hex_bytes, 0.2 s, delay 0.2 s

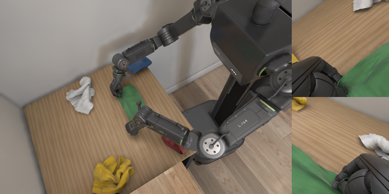R -222 962 553, 31 92 -22, -86 17 -48, 0, tips 9 49 98, 18 39 103, 2 51 107, -11 40 102, -23 42 92. L -137 962 366, 17 94 28, 91 -26 32, 0, tips 14 -38 103, 18 -48 106, 3 -44 104, -10 -40 102, -24 -42 92. Base. Camera 1802, -8 87 48, 100 9 0

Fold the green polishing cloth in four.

8347FD814800800800FFF8008008008008008008008008008008008008008008007C580D7F7800800800FFF800800800800800800800800800800800800800800800800800800
